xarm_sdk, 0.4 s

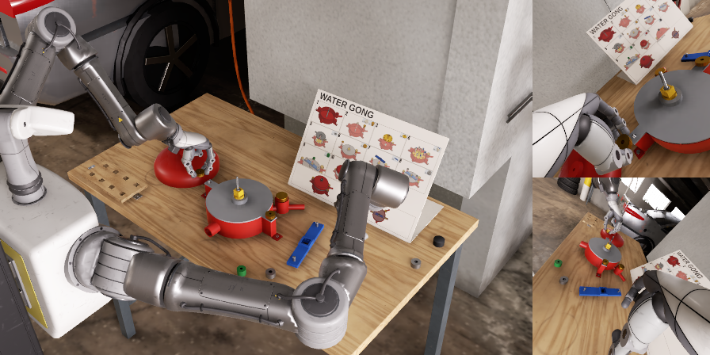R 614 -401 174, 0 1 -100, 39 92 0, 24, tips 15 23 122, 17 78 124, 7 47 80, -11 44 72. L 599 114 109, -1 0 -100, -97 23 1, 21, tips 15 -31 134, 25 -67 135, 6 -68 135, -11 -46 62. Base. Camera -378 -1061 1273, 57 54 -62, 66 -75 -3
right.set_servo_cartesian([613.5, -401.2, 173.5, 179.8, -0.2, 157.0])
right.set_gripper_position(195)
right.move_thumb(15.1, 22.5, 121.8)
right.move_index(17.2, 78.2, 123.6)
right.move_middle(6.9, 46.8, 80.2)
right.move_ring(-10.7, 43.9, 71.5)
left.set_servo_cartesian([599.1, 113.5, 109.2, 179.5, -0.2, -103.1])
left.set_gripper_position(169)
left.move_thumb(15.4, -30.9, 133.8)
left.move_index(25.4, -67.2, 135.5)
left.move_middle(6.2, -68.4, 135.0)
left.move_ring(-11.0, -45.6, 61.9)
base.move(0.0, 0.0, 0.0)

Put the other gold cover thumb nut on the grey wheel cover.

right.set_servo_cartesian([613.4, -400.8, 173.7, 179.7, -0.2, 157.0])
right.move_thumb(14.4, 22.5, 121.7)
right.move_index(17.2, 78.4, 123.6)
right.move_middle(6.9, 46.8, 80.3)
right.move_ring(-10.7, 43.9, 71.6)
left.set_servo_cartesian([618.4, 97.9, 98.3, 180.1, 0.0, -95.6])
left.set_gripper_position(50)
left.move_thumb(16.2, -37.5, 132.6)
left.move_index(24.7, -62.7, 134.3)
left.move_middle(7.1, -65.8, 134.1)
